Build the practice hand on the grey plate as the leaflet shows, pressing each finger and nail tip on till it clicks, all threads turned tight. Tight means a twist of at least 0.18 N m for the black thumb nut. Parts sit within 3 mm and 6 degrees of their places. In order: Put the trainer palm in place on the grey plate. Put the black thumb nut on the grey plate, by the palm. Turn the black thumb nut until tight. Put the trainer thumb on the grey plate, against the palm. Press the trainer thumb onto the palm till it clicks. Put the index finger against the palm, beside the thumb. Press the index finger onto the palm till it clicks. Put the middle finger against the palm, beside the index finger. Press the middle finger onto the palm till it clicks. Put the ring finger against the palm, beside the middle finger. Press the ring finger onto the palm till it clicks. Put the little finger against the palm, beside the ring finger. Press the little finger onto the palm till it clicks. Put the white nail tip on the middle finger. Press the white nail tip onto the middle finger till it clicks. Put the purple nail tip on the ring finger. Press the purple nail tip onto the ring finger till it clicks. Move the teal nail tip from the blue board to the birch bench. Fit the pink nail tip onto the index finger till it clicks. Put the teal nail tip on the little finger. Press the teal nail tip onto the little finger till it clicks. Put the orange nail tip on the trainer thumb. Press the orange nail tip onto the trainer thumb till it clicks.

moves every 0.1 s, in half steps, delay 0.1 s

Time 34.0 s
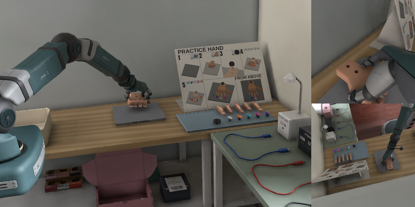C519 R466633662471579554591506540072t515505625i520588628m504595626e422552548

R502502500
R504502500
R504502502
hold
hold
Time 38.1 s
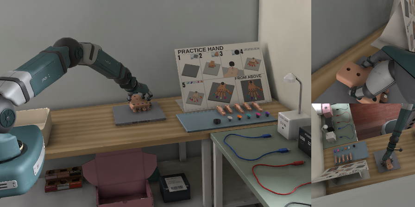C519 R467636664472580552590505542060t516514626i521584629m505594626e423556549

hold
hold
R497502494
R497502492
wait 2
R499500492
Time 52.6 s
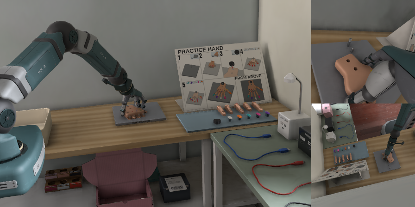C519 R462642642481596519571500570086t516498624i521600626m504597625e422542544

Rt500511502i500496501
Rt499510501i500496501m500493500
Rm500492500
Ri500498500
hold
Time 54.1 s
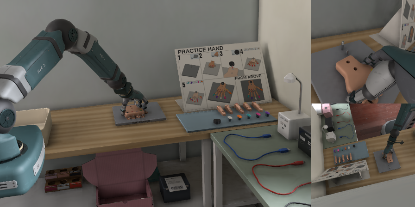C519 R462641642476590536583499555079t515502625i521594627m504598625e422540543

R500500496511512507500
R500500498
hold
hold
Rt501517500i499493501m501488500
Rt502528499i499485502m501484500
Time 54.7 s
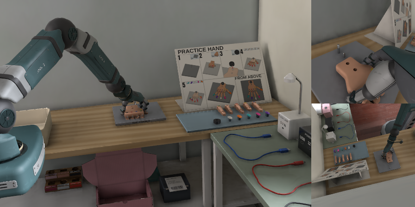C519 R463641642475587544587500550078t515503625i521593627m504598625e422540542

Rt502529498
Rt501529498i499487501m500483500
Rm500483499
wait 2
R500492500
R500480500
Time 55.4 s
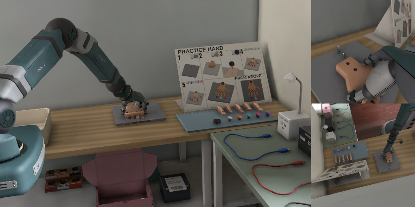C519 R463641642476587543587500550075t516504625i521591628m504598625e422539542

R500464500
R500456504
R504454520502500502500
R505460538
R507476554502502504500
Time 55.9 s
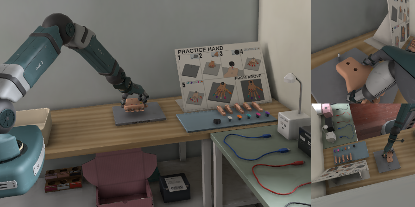C519 R463631646475586544587500550075t516504625i520591628m503598625e421536541

R507492560502502504500
R509500555502502504500
R508500545502502504500
R505498532
R504498522
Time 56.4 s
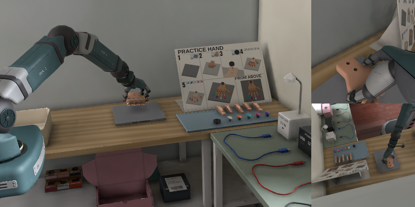C519 R465630658472585545588503548075t516504625i520591628m503598625e422547547

hold
hold
hold
R500502500500498498500
R502506502498496496500
R502510502498496496500
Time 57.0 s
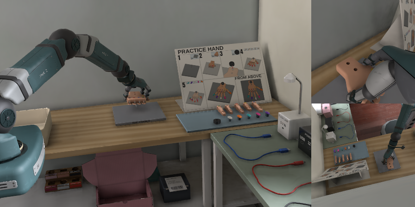C519 R465631660473585545587502549075t516504625i520591628m503598625e422549547

R500508500
R500506498
R500506498
hold
hold
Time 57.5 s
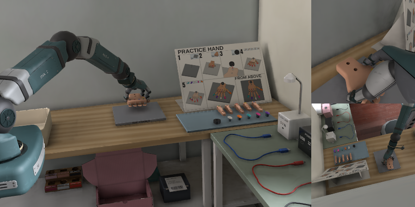C519 R465633660473586544586501550075t516504625i520591628m503598625e422551548

R500498500t500528498
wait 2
R500502500
R500508498
R500510498
R500508500
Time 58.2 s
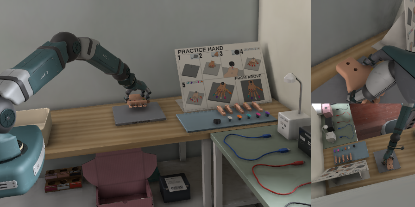C519 R465635660473586544586501550075t515504625i520591628m503598625e422551548

R500506500
R500506500
R500504498
hold
hold
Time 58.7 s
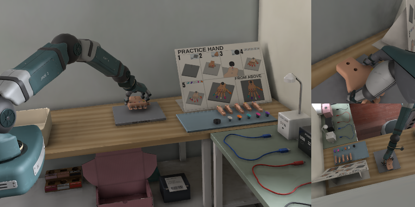C519 R465636660473586544586501550075t515504625i520591628m503598625e423552548

hold
R500500500
R500504500t499528498m502482500
R500508500
R500510500
R500510500
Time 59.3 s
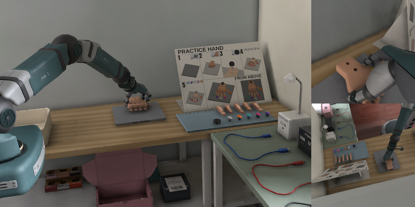C519 R465638660473586544586501550075t514504625i521590628m505598626e423553549

R500510498
R500510498t502528498m500482499
R500510500
R500510500
R500510500
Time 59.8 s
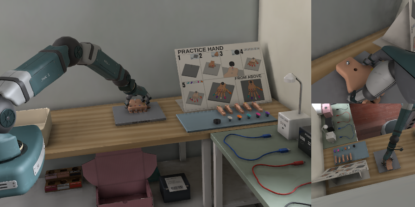C519 R465641660473586544586501550075t514504625i521590628m504598626e423555549

R500508498
hold
R500506500
hold
Rt503529498i499489501
hold
R498504498498504504500
R498504498501506506500
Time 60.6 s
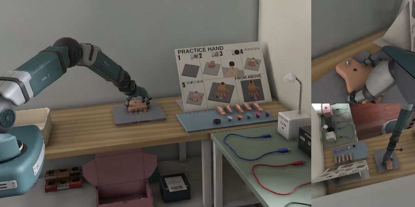C519 R465641660474586545586500551075t515504625i521590628m505597626e423555549

R498504498501506506500
R498504498501504506500
hold
R498504498498502504500
hold
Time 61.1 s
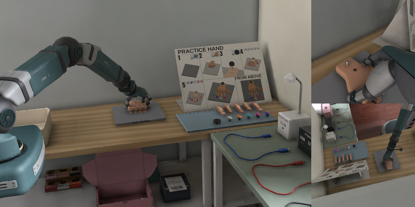C519 R465641660473584546588502548075t515504625i522590628m505597625e423555549

hold
R498506498t504529498
R496506498498502504500
hold
R496506498498504504500
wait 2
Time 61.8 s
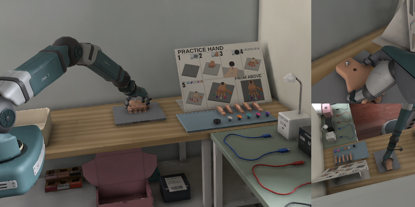C519 R465641660472584547588503547075t516504625i522591628m505598625e423555549

R500500500500500500500
hold
R500500500
hold
R500500500500500500500
hold
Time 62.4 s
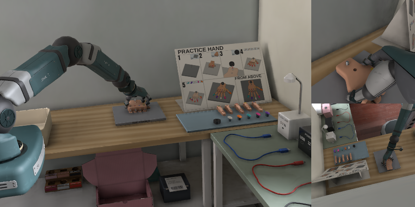C519 R465641660473584547588502548075t516504625i521590628m505597625e423555549

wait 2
Rt503527498i498489500m500483499
Rt501513500i499495500m500492500
Rt500499500i500501500m500501500
Rt500498500i500502500m500503500
Rt500496500i500503499m500504500
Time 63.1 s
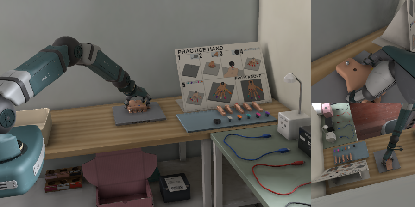C519 R465641660473584547588502548078t516502625i521592628m504599625e423555549

Rt500490499i500506498m500506500
Rt499489499i500511497m500504500
Rt499493499i500512497
Ri500507499
Ri500501500
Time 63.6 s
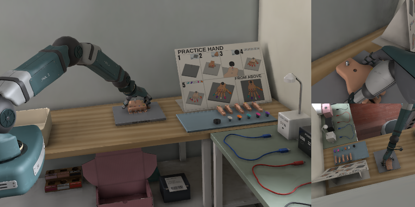C519 R465641660473584547588502548096t515491624i521604625m504604625e423555549

Rt500499500
R502490498500502502500
R502474496
R507454485500502500500
R513440469498500498500
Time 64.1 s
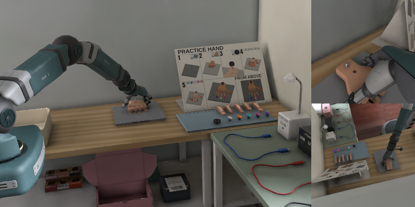C519 R465637659472584547588503547096t515490624i521602625m504604625e423551548

R520436456498502496500
R522446448498502496500
R518462454498502496500
R515474467
R508486481498500498500
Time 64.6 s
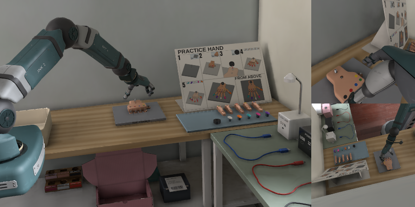C519 R470624649476585547589500545096t515490624i521602625m504604625e423537540

R503494492
hold
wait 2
Rm500498500
Ri498502499m500482498
Rt500499500i496503499m500453483
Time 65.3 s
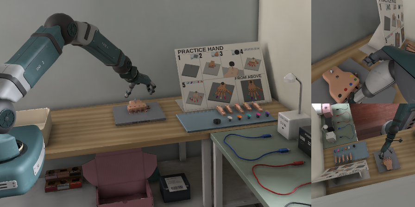C519 R471623647476586546589500546096t515490624i521602625m504603625e423536540

Rt500498499i495503498m501445459
Rt500498499m502462454
Ri498502499m502486468
hold
Rm500499496
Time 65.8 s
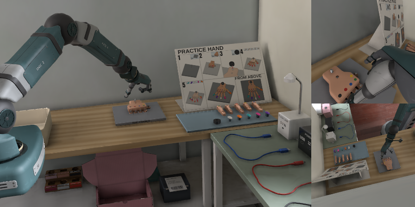C519 R471623647476586546589500546071t515489623i516606623m506544577e423536540

hold
hold
Rm500500499
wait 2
R513500483496498496500t500514502i500486502
R527500466493496493500t500518502i500482502
R543500442487494489500t500516501i500484501
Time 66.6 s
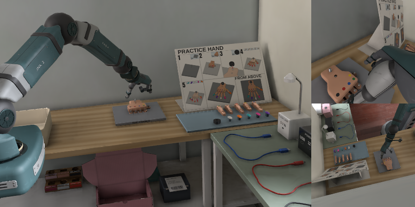C519 R473623644478587543588499547055t515499625i516594626m506543574e424535538

R556500425483492485500t500511500i500488500
R566502410478488482500t500512500i500488500
R574502403476486480500t500514500i500488500
R576504401474486482500t500504500i500497500
R576504401475486484500t501513498i501489498m500500498
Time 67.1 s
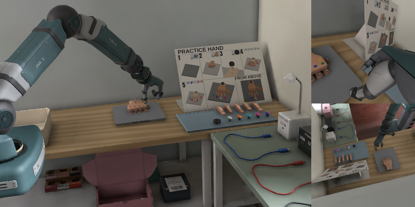C519 R490624621489596525583495556028t515517625i516577626m506543574e429529530

R578504399475486484500t500502500i500497500m501500500
R578502399475486484500t500502500i499498500m500500501
R570504408477488488500t500507499i500492499m500500499
R560502423479488490500t500499500i500501500m500500501
R545502442483490493500i500502500
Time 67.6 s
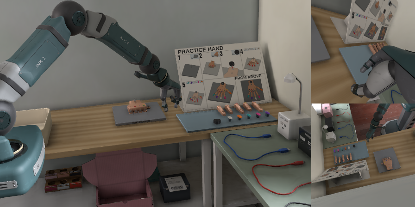C519 R508626597499600504575498566017t515524624i516568625m506543573e436526521

R531500461490494495500m500500501
R516502479t500498500
hold
R502500498
hold
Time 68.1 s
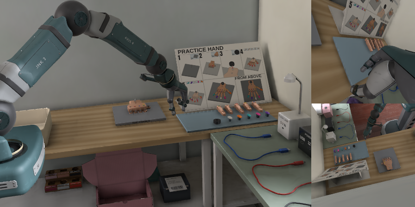C519 R512626592501600499573500568023t515520624i516573625m506543574e438526520

B501500500
B510500503
B525500506
B539500510
B546500511
B543500511
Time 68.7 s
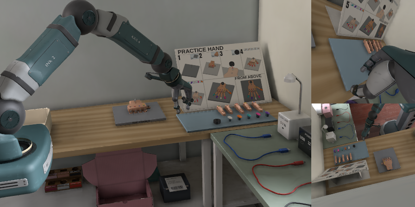C519 R521626596501600500572500569023t515520624i516573625m506543574e450526524

B530500508
B515500504
B514500498
B526500493
B541500490
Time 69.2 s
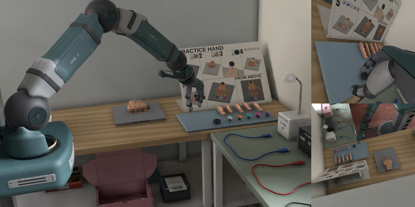C519 R531625601501600500571499570023t515520624i516573625m506543574e462526527

B546500489
B541500490
B526500493
hold
hold
